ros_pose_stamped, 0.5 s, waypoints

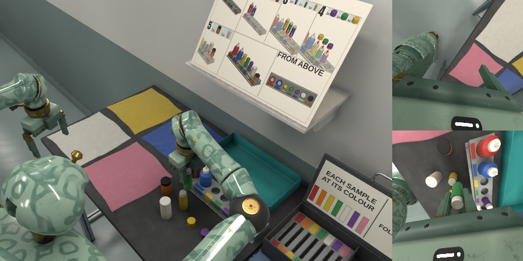R 565 -96 152, 0 0 -100, 94 -34 -1, 27. L 438 331 221, 0 -1 -100, 100 0 0, 110. Base. Camera -45 -443 962, 67 35 -66, 46 -89 0
right_pose: {position: {x: 0.5654, y: -0.0959, z: 0.1525}, orientation: {x: -0.818, y: -0.576, z: 0.001, w: 0.002}}
right_gripper: {position: 0.0271}
left_pose: {position: {x: 0.4378, y: 0.3308, z: 0.2213}, orientation: {x: 0.708, y: 0.706, z: -0.004, w: 0.003}}
left_gripper: {position: 0.1100}
base: {forward: 0.0000, left: 0.0000, turn_left: 0.000}

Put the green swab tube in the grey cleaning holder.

right_pose: {position: {x: 0.6193, y: -0.1830, z: 0.1461}, orientation: {x: -0.818, y: -0.576, z: 0.000, w: 0.001}}
right_gripper: {position: 0.0224}
